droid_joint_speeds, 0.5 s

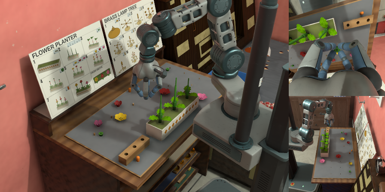R joints 26 -93 12 106 0 62 24, 348 262 224, 0 1 -100, 72 69 1, 16, tips 0 -16 157, 17 0 157, 0 18 157, -18 0 157. Torso joints 584. Camera -588 1130 1089, 61 -56 -57, -67 -74 1

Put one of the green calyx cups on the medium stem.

[0.14, -0.23, -0.33, 0.31, 0.00, 0.02, -0.33, 0.92, 0.000, 0.000, 0.000, 0.000, 0.000, 0.000, 0.000, 0.000, 0.000, 0.000, 0.000, 0.000, 0.000]
